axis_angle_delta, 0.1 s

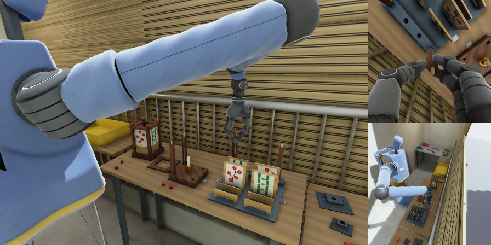R 792 -266 197, 0 1 -100, -85 53 0, 8, tips 0 -16 176, 15 15 178, -15 13 178. Base. Camera -55 -762 595, 67 68 -31, 70 -71 -4

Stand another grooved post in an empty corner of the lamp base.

position: -1.7 1.8 2.1; rotation: -0.02 1.00 0.06 0.6; gripper: 0.0; thumb: 0.0 2.0 -1.0; index: 0.0 -1.5 -0.6; middle: 0.0 -1.6 -0.7
base: 0.0 0.0 0.0
